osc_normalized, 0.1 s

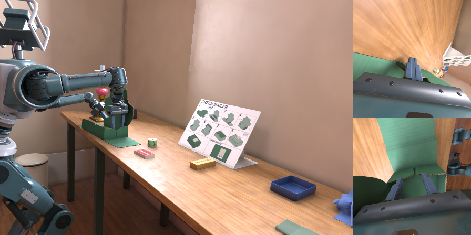R 503 -90 859, 3 0 -100, -100 2 -3, 50. L 604 198 823, 35 -65 -68, 27 -62 74, 0. Base. Camera -310 -1382 1226, 69 70 -19, 72 -69 8

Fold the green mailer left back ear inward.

[0.000, 0.000, 0.000, 0.000, 0.000, 0.000, 0.11, -0.083, 0.001, -0.005, 0.056, -0.036, -0.051, 1.00, 0.000, 0.000, 0.000]
